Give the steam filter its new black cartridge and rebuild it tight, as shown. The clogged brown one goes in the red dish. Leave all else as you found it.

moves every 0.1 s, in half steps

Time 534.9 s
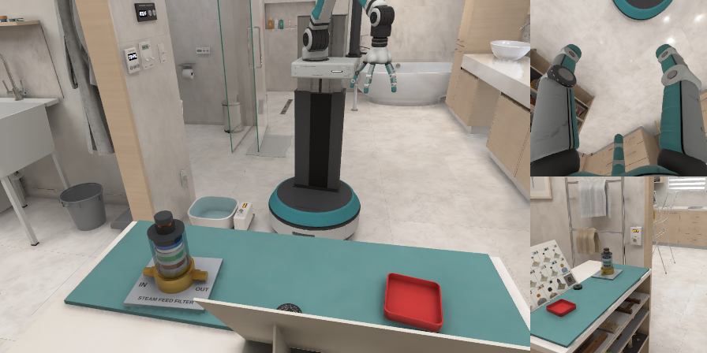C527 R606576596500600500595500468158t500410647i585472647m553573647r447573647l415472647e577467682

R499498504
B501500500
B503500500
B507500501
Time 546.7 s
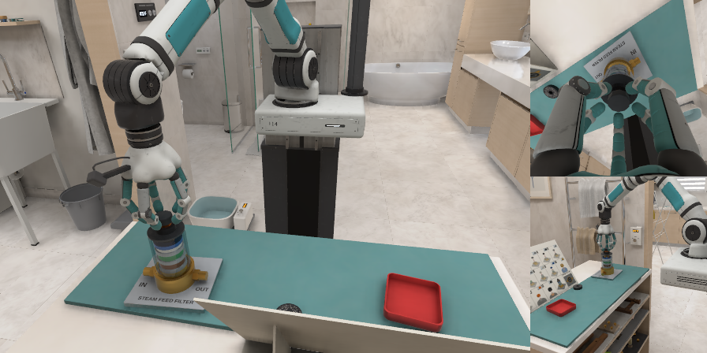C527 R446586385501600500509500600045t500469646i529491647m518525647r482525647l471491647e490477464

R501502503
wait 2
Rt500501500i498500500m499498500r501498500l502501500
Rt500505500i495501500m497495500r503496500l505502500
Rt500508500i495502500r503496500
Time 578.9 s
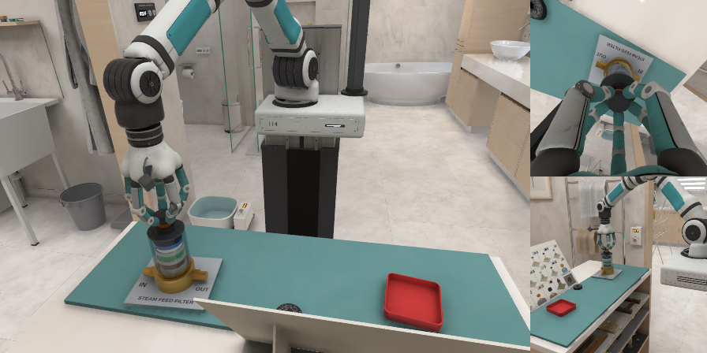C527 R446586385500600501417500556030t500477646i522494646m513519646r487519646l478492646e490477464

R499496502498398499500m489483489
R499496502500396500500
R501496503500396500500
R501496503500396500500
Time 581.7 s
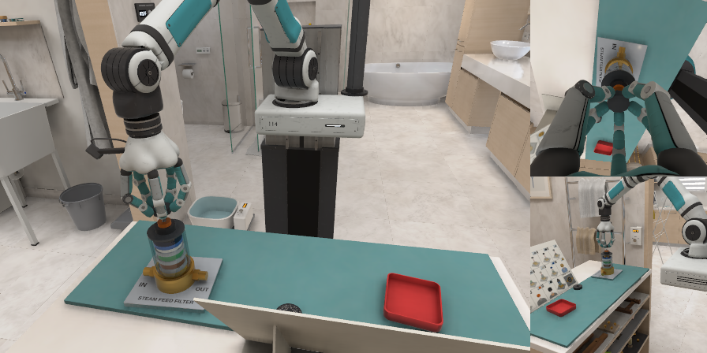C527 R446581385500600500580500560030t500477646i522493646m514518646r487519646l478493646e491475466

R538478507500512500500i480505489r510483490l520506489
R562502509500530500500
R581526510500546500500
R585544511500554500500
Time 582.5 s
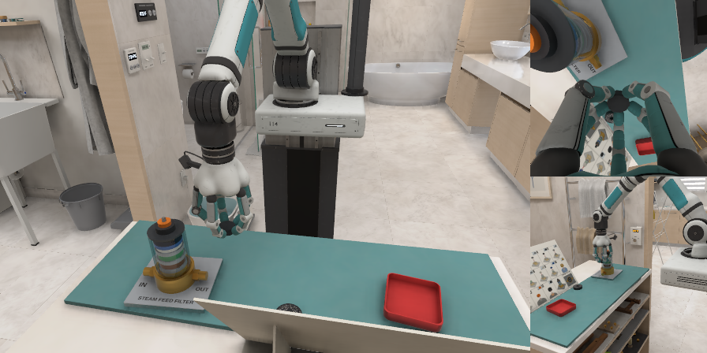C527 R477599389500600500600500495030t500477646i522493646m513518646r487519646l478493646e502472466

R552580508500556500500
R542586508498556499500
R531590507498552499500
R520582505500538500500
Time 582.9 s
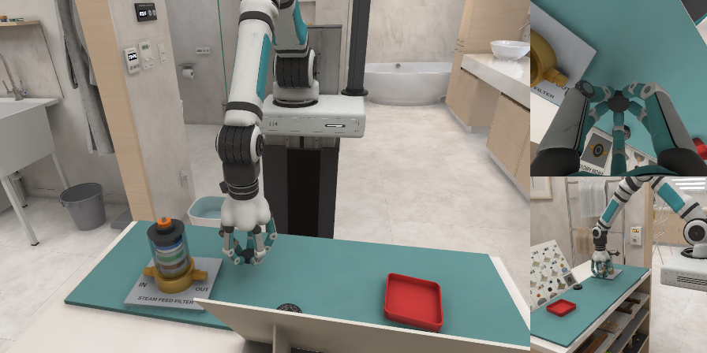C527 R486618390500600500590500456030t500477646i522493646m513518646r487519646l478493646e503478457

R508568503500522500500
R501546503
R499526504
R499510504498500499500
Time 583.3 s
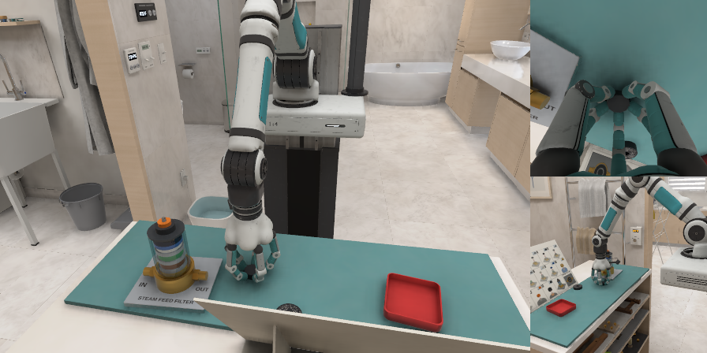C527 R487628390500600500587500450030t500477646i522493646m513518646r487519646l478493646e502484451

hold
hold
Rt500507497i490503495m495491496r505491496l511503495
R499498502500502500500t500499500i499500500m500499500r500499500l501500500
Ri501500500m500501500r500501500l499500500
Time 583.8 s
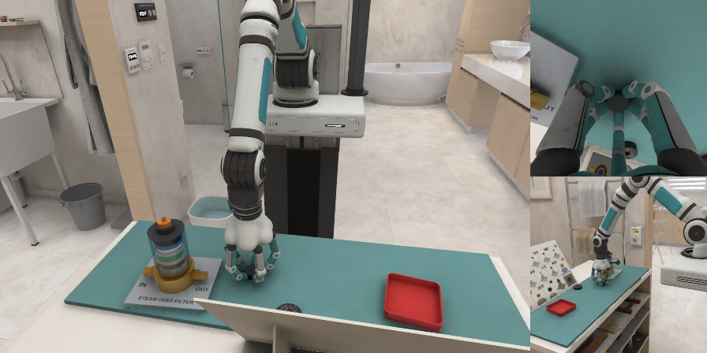C527 R487628390500600500586500449031t500476646i523493646m514519647r486519646l478492647e502485451

R499498502500502500500r500501500
R499498502500502500500t500500499i500500499m500501499r500501499l500500499
R499494502500502500500t500499499i501500499m501501499r499501499l499500499
R499478502t500495500i505498500m503504500r497504500l495499500
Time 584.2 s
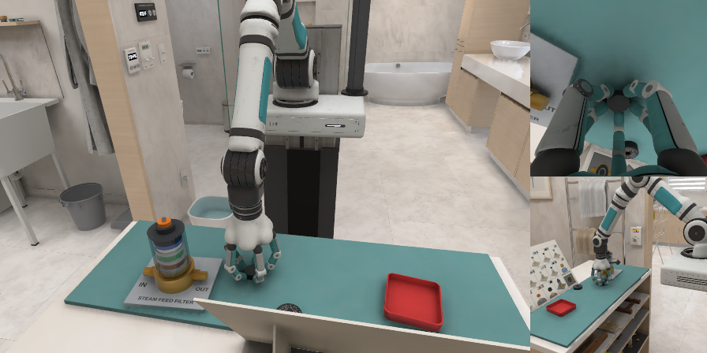C527 R487627390500600500585500448035t500474646i524492646m515520646r486521646l476492646e502484451

R499454502500502500500t500491500i510497500m505507500r494507500l490497500
R497428503500516500500t500489501i511496501m507509501r493509501l489496501
R495408502500532500500t500489500i511496500m507510500r493509500l489496500
R491398501500546500500t500489500i511497500m507510500r493510500l489497500
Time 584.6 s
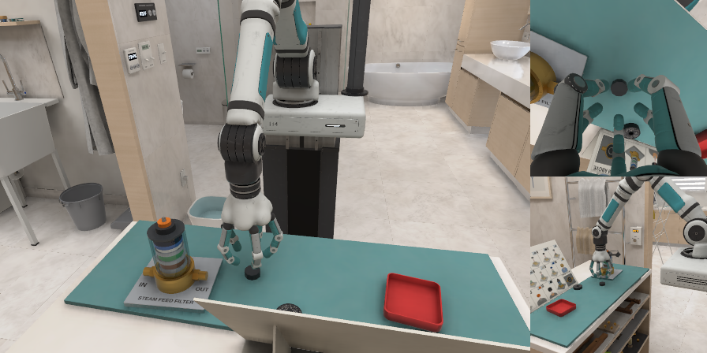C527 R486616390500600500581500441054t500464646i533489646m520528646r480528646l467489647e504476459

R485396499500556500500t500489500i511497500m507510500r493510500l489497500
R477398498500560500500t500489500i511497500m507510500r493510500l489497500
R466402499501560498500i508497500r495507500l492497500
R448412496501560498500
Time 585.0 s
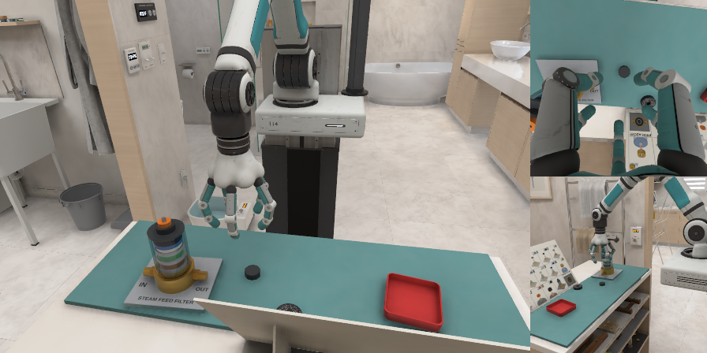C527 R482590390500600499543499410084t500449646i547485646m529540646r471540646l453485647e505468470

R432426495500562500500
R415452493502562501500
R403474491502560501500
R400494490500558500500
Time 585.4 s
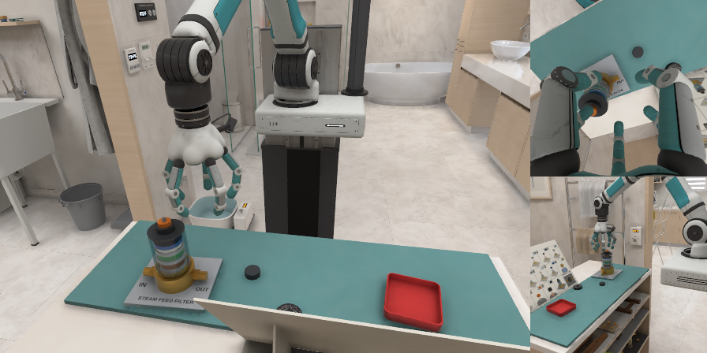C527 R464579387500600500497500400087t500448646i549484646m530542646r470542646l451484647e499469470

R405506492500552500500
R424508494500534500500
R448504498499516502500
R475500500
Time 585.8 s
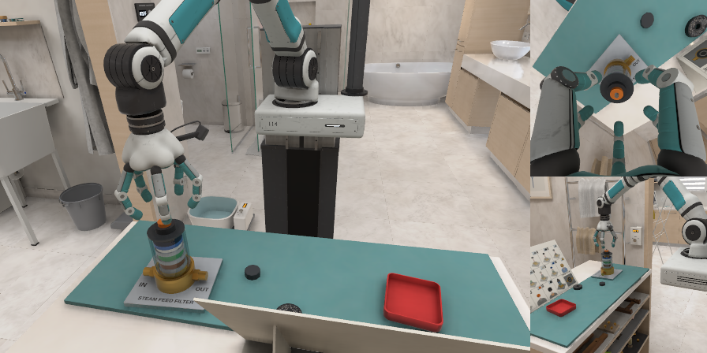C527 R446580386500600501469501405087t500448646i549484646m530542646r470542646l451484647e491474466

R493498502
R499498502
hold
R501500503
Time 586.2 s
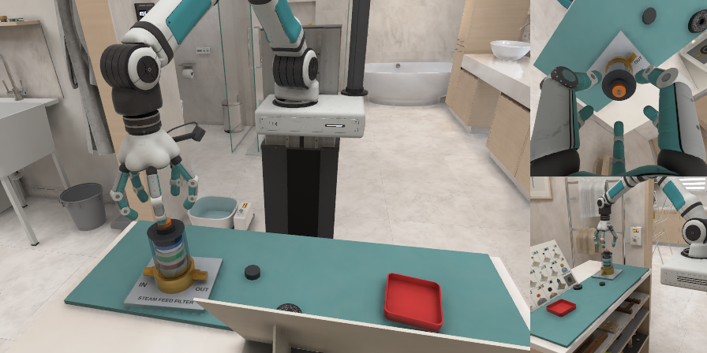C527 R446580385500600500469500405087t500448646i549484646m530542646r470542646l451484647e491475466

R502512501
R502528501
R501544503
R499550502
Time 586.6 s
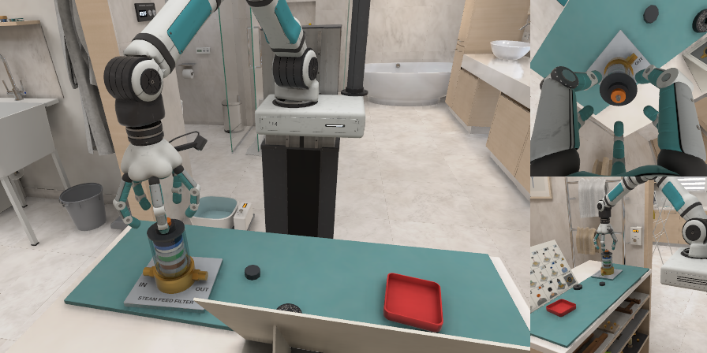C527 R446586385500600500469500405087t500448646i549484646m530542646r470542646l451484647e490477464

R499548502
R501542503
R501530503
R501518503
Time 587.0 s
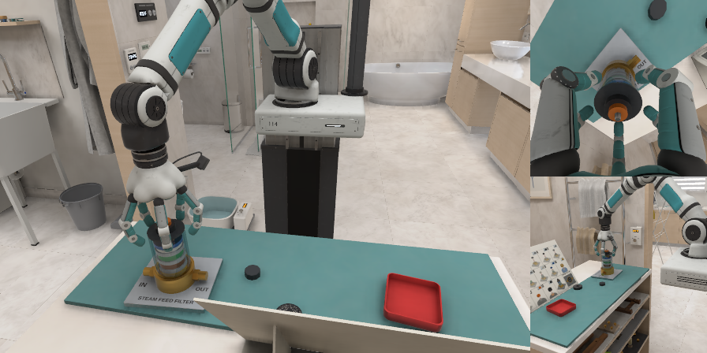C527 R446596385500600500469500405087t500448646i549484646m530542646r470542646l451484647e488480461

R499508502
R499500502
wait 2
Rt500501500i499501500m499499500r501499500l502501500
Rt500505500i495502500m497496500r503496500l505502500
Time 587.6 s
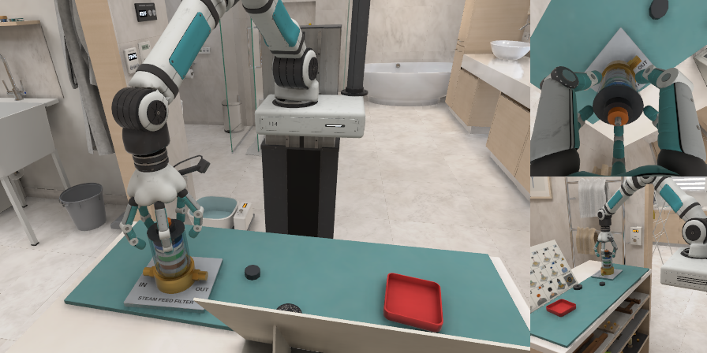C527 R446597385500600500469500405086t500449646i549484646m530541646r470541646l452484647e488480461

Rt500508500i492503500m495493500r505493500l508503500
Rt500510500i490503500m494491500r506491500l510503500
Rt500501500i498500500m499498500r501498500l503501500
Rt500506499i491503498m495493498r505493498l509503498
Rt500512497i484505495m490486495r510486495l517506494
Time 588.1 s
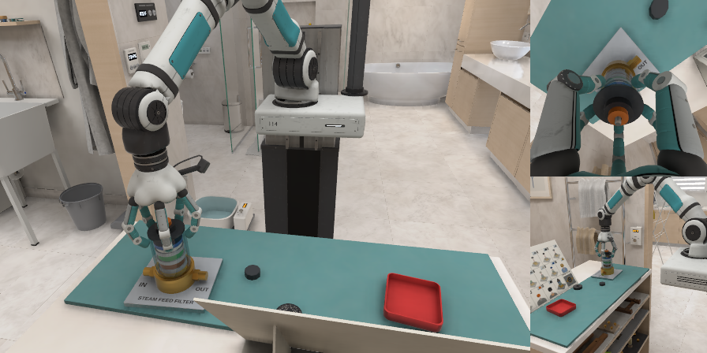C527 R446597385500600500469500405071t500456646i541487646m525535646r475535646l459487647e488480461

Rt500516495i478507492m486481492r514481492l523507491
R499494502
R499480502
R499462502
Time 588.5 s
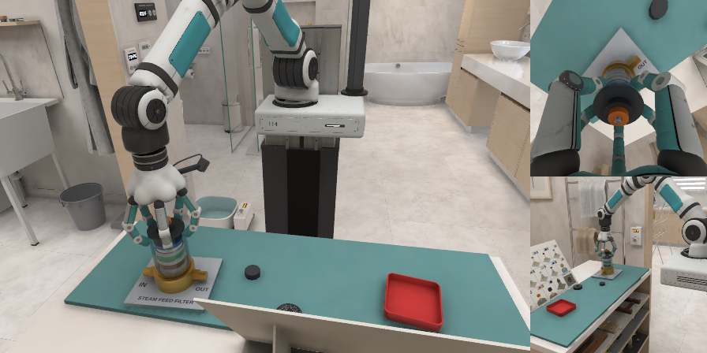C527 R446596385500600500469500405067t500459646i539487646m525533646r476534646l461487646e488480461

R501442503
R501430503
R501424503
R501426503
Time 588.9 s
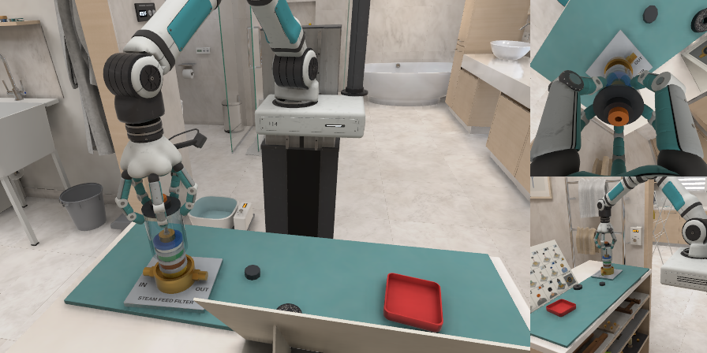C527 R446581385499600500469500405067t500459646i539487646m525533646r476534646l461487646e491475466

R499428502
R499426502
R499426502
R498430506500502500500
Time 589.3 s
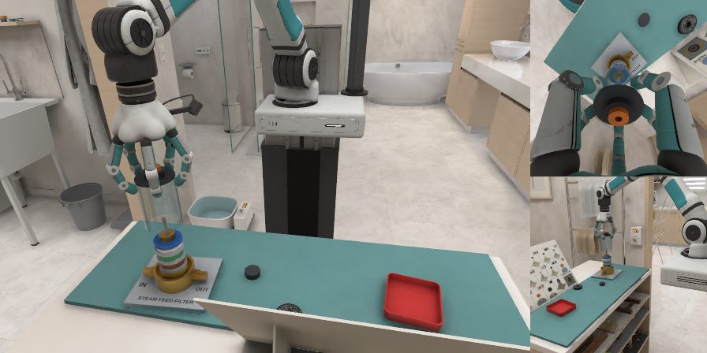C527 R446565385500600500469500405067t500459646i539487646m525533646r476534646l461487646e493471470

R492446523500510500500
R483464543500522500500
R470490566500546500500
R464516583500568500500
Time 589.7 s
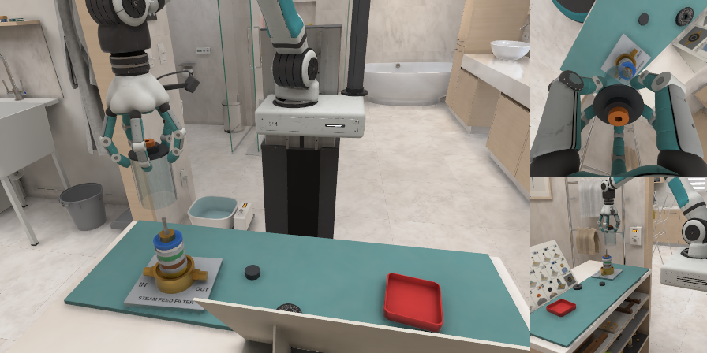C527 R442558394499600500451500413067t500459646i539487646m525533646r476534646l461487646e494467477

R464538585500576500500
R466552579500578500500l521507493
R471566570500580500500
R473574563500580500500
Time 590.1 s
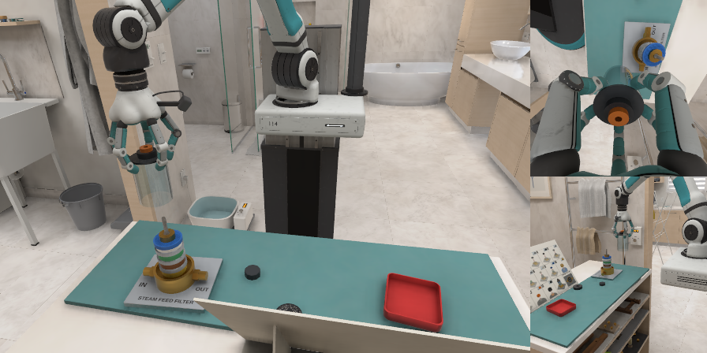C527 R434570411500600500410500456067t500459646i539487646m525533646r476534646l461487646e492464483

R477582553500578500500
R482588545500578500500
R488592534500578500500
R491594524500574500500
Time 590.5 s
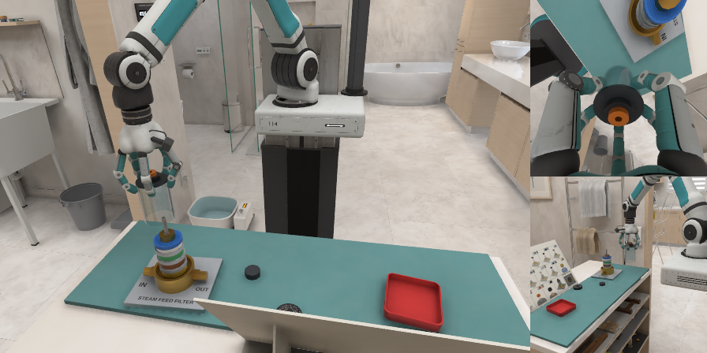C527 R430590421500600500401500516067t500459646i539487646m525533646r476534646l461487646e486468481

R497586514500554500500i480507492m486483492
R499572508499532502500
R501548504499514502500
R501526503
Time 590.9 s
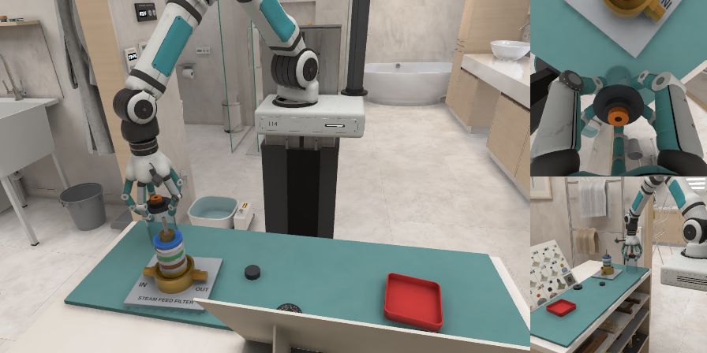C527 R429606422500600500410500543067t500459646i539487646m524533646r476534646l461487646e480474476

R501508503
R501500503
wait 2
Rt500507498i490503497m493491497r507491497l511504497
R501500503500502500500t500499500i499500500m500499500r500499500l501500500
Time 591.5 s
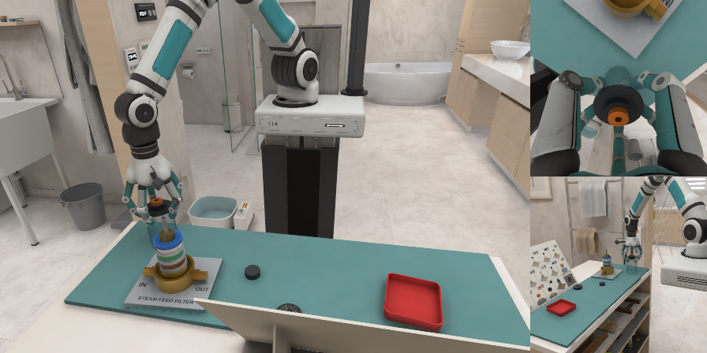C527 R429607422500600500410500543067t500458646i539487646m524533646r476534646l460487646e480474476

Ri501500500m500501500r500501500l499500500
R501500503500502500500r499500500
Rt500499500m500501500r499500500l499500500
R501498503500502500500i501500500r499501500
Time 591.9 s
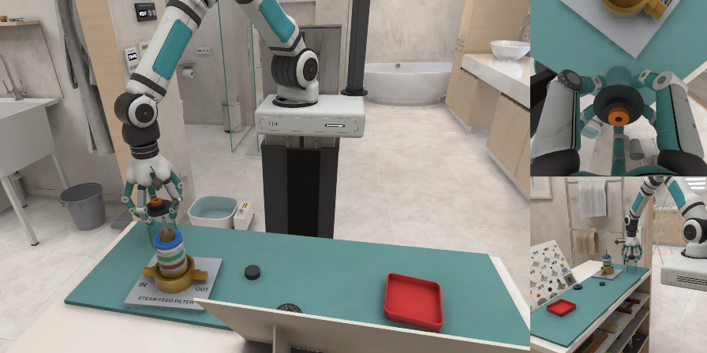C527 R429607422500600500411500545071t500457646i541487646m526535646r474535646l459487646e480474476

R501484503t500495500i504499500m502504500r497504500l495498500
R502466501t500494500i506498500m504506500r496505500l494498500
R502442501m503505500r497504500
R503426499500504500500m502502500
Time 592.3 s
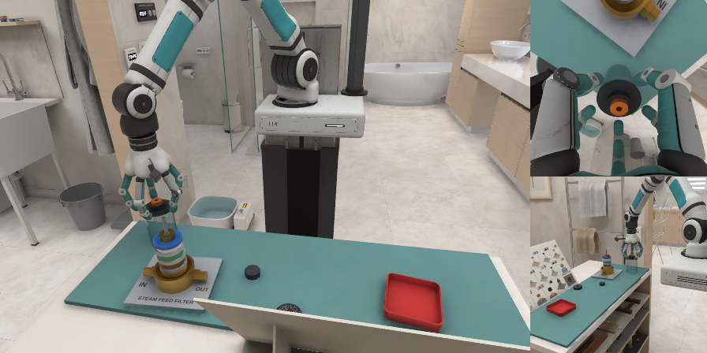C527 R429600422500600500411500545082t500451646i546485646m529540646r471540646l454485646e483471478

R507422486500524500500
R516426466500546500500i501500501
R527442442500564500500t500500501
R533458425500574500500
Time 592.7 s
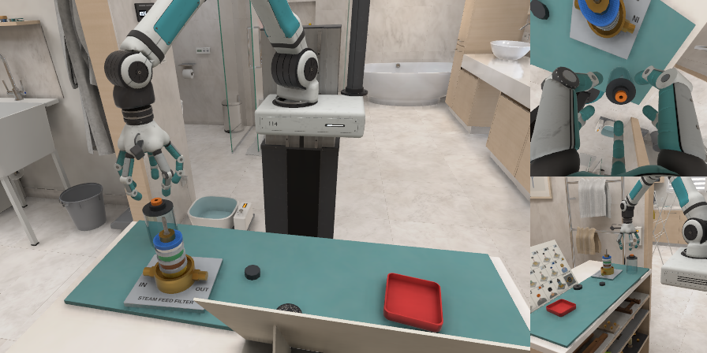C527 R432585415500600500430500571083t500450646i548485647m529540646r471540646l453485646e488467480

R538474418500580500500
R538482416500582500500
R538488416500578500500
R536492422498572499500
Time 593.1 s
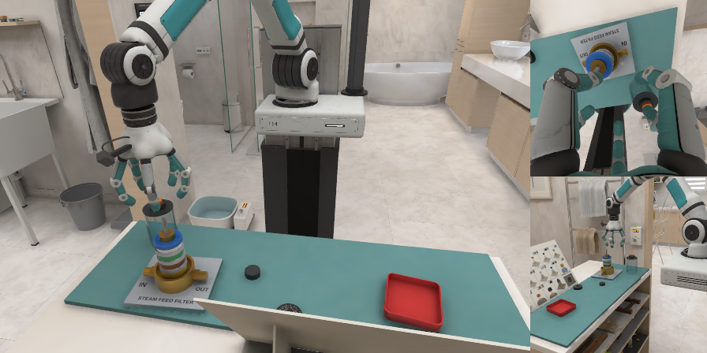C527 R441581396500600501484499599083t500450647i548485647m529540646r471540646l453485646e490471471

R530496439498550499500
R521498459498526499500
R509498480498510499500
hold
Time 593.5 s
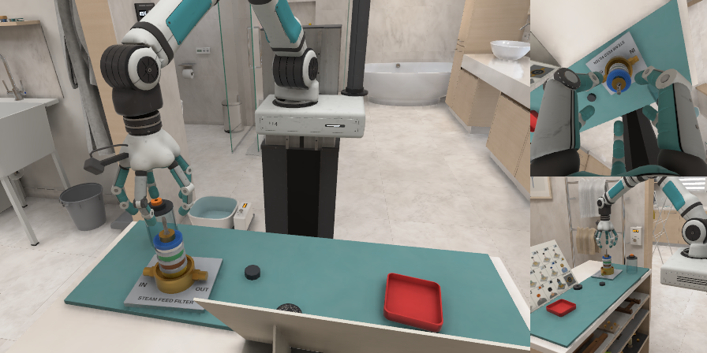C527 R446580385500600500509500600083t500450647i548485647m529540646r471540646l453485646e491475466

hold
R499498504500500500500
hold
R499500502t500502500i498500500m499499501r501499501l501500501
R499504502t500506500i495501500m497496501r503496501l505501501
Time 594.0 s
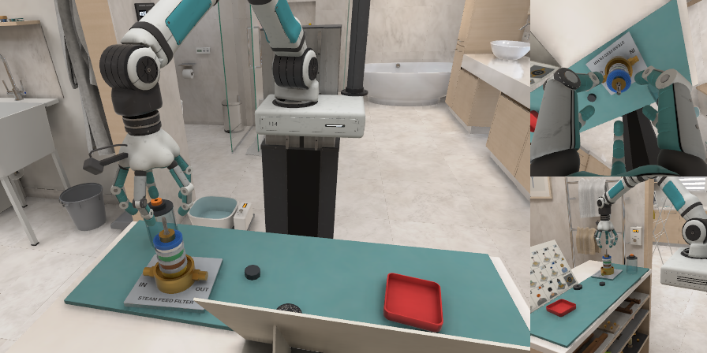C527 R446581385500600500509500600083t500451647i548485647m529540646r471540646l453485647e491475466

R499510502t500509500i492502500m495494500r505493500l508503500
R501518503t500511500i490503500m494492500r506492500l510504500
R501526503t500511500i489504500m493491500r507491500l511504500
R499528504t500511500i488504500m493490500r507491500l511503500
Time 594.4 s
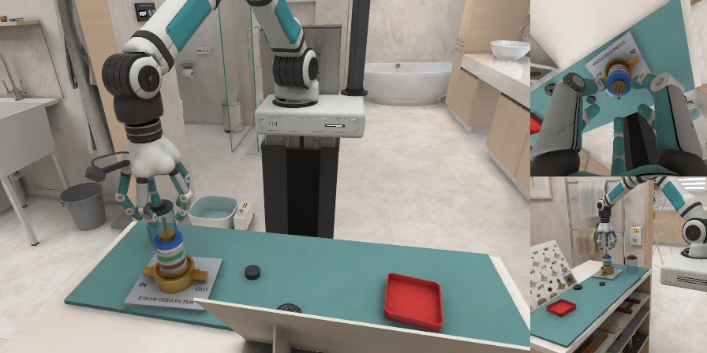C527 R446585385500600500509500600061t500463647i538488647m523532647r477532647l463488647e490476465

R499530504t500506500i493502500m494492500r506492500l506502500
R501530503t500505500i495502500m497496500r503496500l506502500
R501530503t500503499i497501499m498498499r502498499l504501499
R499526502t500508497i490503496m494492496r505492496l511503496
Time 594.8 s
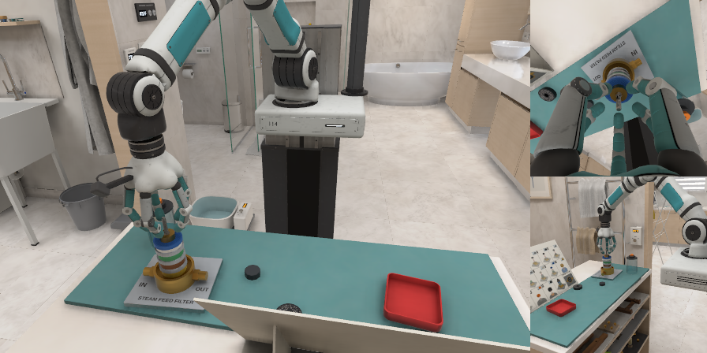C527 R446592385500600500509499600044t500471647i530491647m518525647r482525647l471491647e489479463

R499522502t500500499i498501500m499499500r501498500l502500500
R501516503t500498501i500500501l499500501
R501512503
R499508502
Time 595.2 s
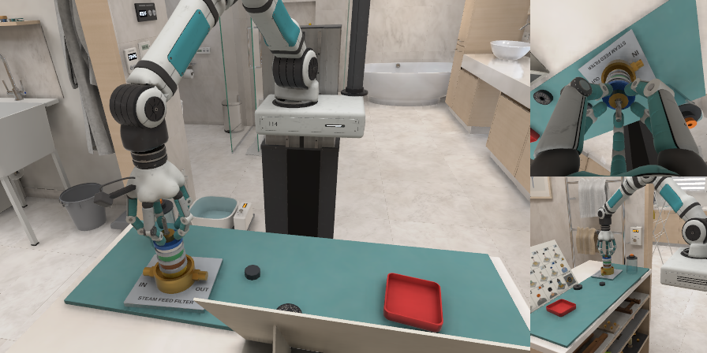C527 R446596385500600500509500600041t500471647i527491646m517523646r483523646l473491647e488480461

R499506502
hold
hold
hold
Rt500504500i497501500m498497500r502497500l504501500
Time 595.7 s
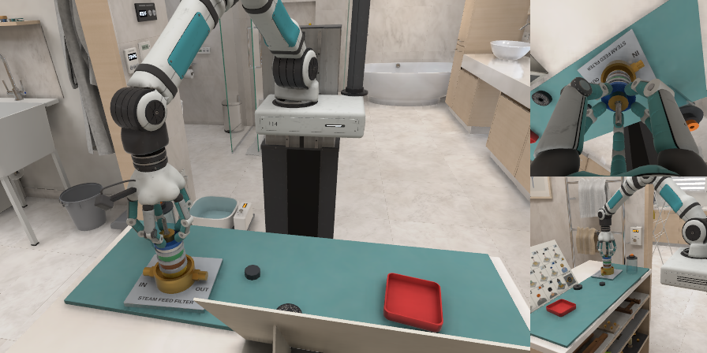C527 R446597385500600500509500600041t500471647i527491647m517523647r483523647l473491647e488481461

Rt500505500i495501500m496494500r503496500l505502500
Rt500506500m497496500r503496500l505502500
Rt500506500i495502500m497496500r503496500l505502500
Rt500505500i495502500m497496500r503496500l505502500
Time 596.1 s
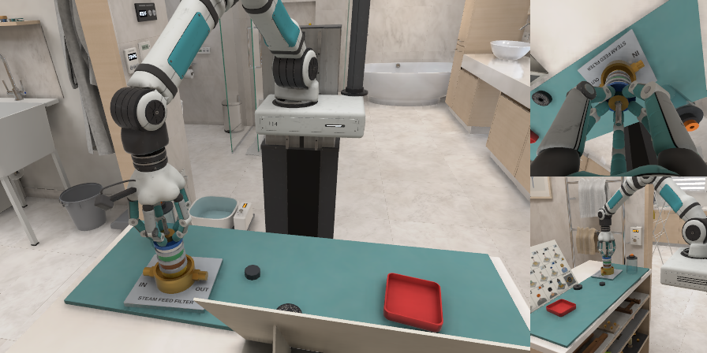C527 R446597385500600500509500600030t500477647i522493647m513519647r486519647l478493647e488481461

Rt500503498i497501498m498497498r502497498l504501498
Rt500507495i491503494m494491494r506491494l510503494
Rt500510494i487504492m491488492r509488492l514504492
R499498502500476500500
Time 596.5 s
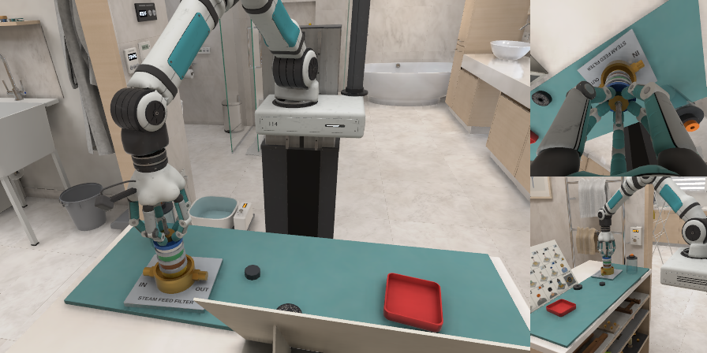C527 R446597385500600500506500600027t500479646i520494645m512517646r487517646l480493646e488481461

R499498502500436500500
R499496502500408500500m493489493
R499496502498400499500t500510495i487503493m493488493r510489492l513506492
R499496502498400499500t500512494i485503492m491487491r511488491l515507491
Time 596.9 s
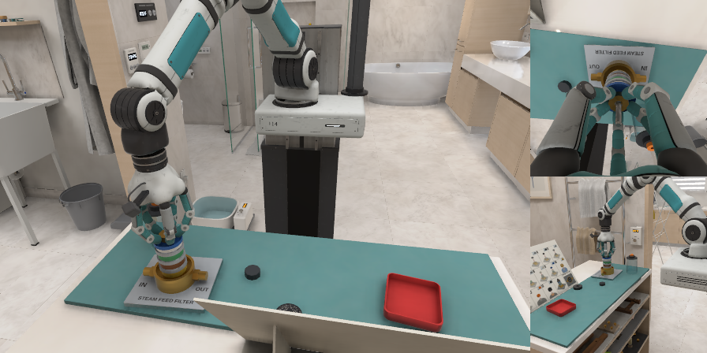C527 R446597385500600500442500581026t500479646i520494645m512517646r487517646l480493646e488481461

R499496502500400500500t500513493i483504491m490485490r513486490l517507490
R499496502500398500500i482504490r513486489l518507489
R499496502500398500500t500514493m489485490
R499496502500400500500
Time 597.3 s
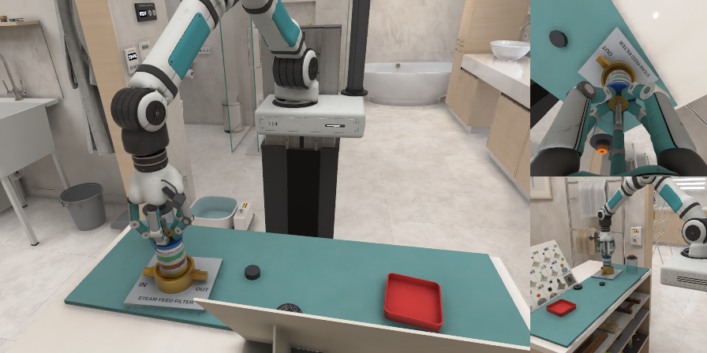C527 R446597385500600501401500517026t500479646i520494645m512517646r487517645l480493646e488481461

R499496502500400500500
R499496502498398499500
R499496502498398499500
R499496502500400500500
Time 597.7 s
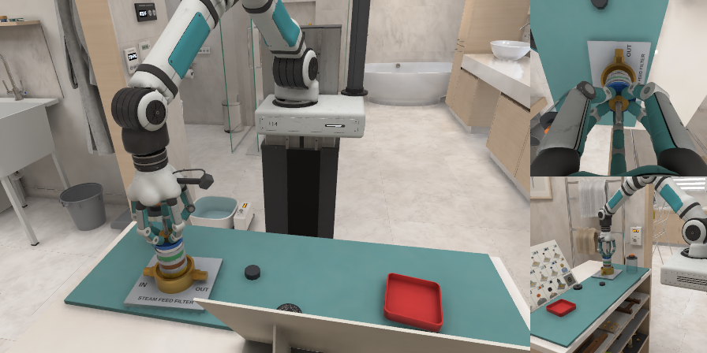C527 R446597385500600500418500443026t500479646i520494645m512517646r487517645l481493646e488480461

R501496503500400500500
R501496503500398500500
R499496502500398500500
R499496502500400500500
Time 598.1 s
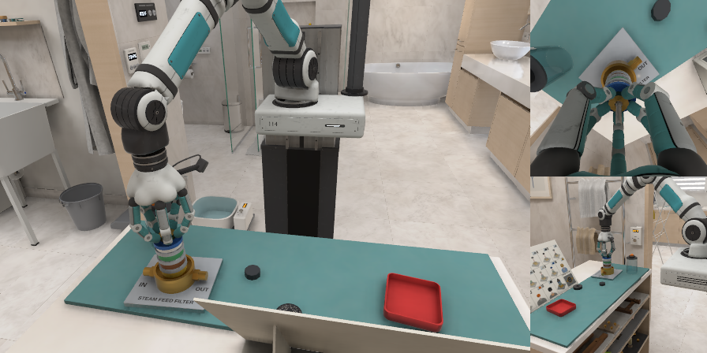C527 R446597385500600500482500402026t500479646i520494645m512517646r487517645l481494645e488480461

R499496502500400500500
R501496503500398500500
R501496503500398500500
R499496502500400500500
